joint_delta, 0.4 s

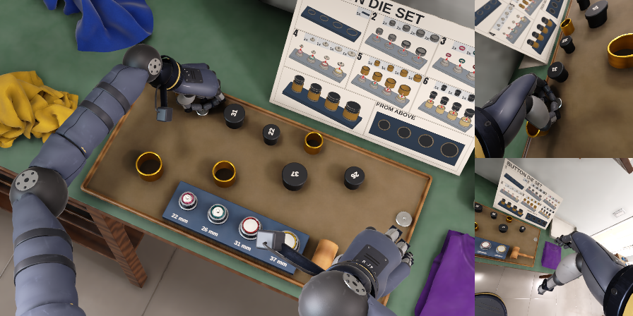R joints 128 19 -80 103 -87 100 -96, 433 5 396, 0 0 -100, 100 0 0, 96, tips 15 -12 123, 21 106 124, 4 106 125, -13 107 122, -28 104 102. L joints 59 56 -54 54 99 -61 -50, 626 476 11, -1 0 -100, -82 58 1, 0, tips 17 -36 106, 19 -53 108, 7 -43 74, -10 -40 66, -21 -39 59. Torso joints 620. Camera 147 -38 1321, 31 27 -91, 65 -76 0

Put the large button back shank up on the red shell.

R500500500500500500500500 L500538499595482501579500t501496498i500504498m500500495r500500495l501500495
